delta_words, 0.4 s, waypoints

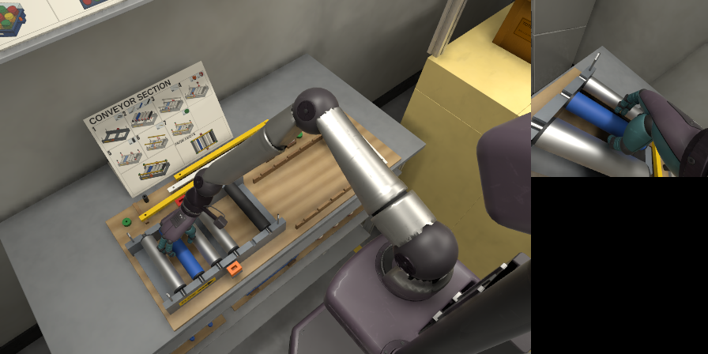R -255 1041 457, -8 99 -6, -79 -11 -60, 47, tips 14 15 124, 23 75 126, 6 79 126, -10 43 56, -22 42 51. Base. Camera 1130, -1 83 56, 100 1 0

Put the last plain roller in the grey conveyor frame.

R right 45 up 77 away 32 tipaway 1 tipright 2 close 11t501503501i501499500m501496500r500497510l501497509 B500500500
